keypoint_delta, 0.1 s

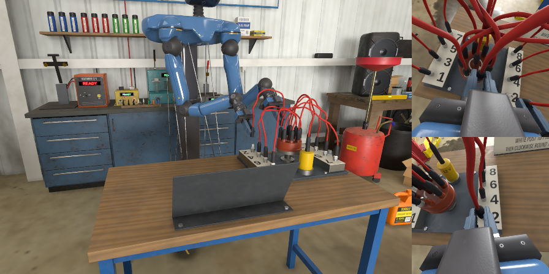R 234 358 1254, 31 64 -70, -92 0 -40, 18. L 384 295 1265, 26 71 -65, -93 0 -37, 18. Base. Camera 515, 0 30 96, 100 0 0

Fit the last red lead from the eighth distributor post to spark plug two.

R506516490482500492513500507 L504516490517499505484499492 B500500500
